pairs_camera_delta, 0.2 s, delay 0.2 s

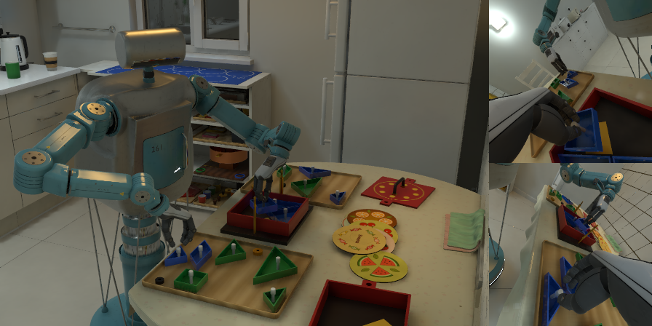R -193 229 1633, 0 94 35, 85 -18 49, 20, tips 16 29 124, 24 64 125, 7 65 125. L 65 111 1834, 0 95 32, 62 -25 75, 4, tips 15 -38 124, 24 -57 125, 7 -57 125. Base. Camera 1614, -1 -94 -35

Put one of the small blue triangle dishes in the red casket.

R: position x=+0 y=+21 z=+7 rotation rx=-0.1 ry=+0.1 rz=+0.4 grip=+1 thumb thumb_x=+0 thumb_y=+0 thumb_z=+0 index index_x=+0 index_y=+0 index_z=+0 middle middle_x=+0 middle_y=+1 middle_z=+0 | L: position x=+0 y=+21 z=+7 rotation rx=-0.3 ry=+0.0 rz=+0.0 grip=-4 thumb thumb_x=+1 thumb_y=-10 thumb_z=-3 index index_x=-1 index_y=+5 index_z=-2 middle middle_x=+0 middle_y=+4 middle_z=-2 | base forward=+0 left=+0 turn_left=+0.0
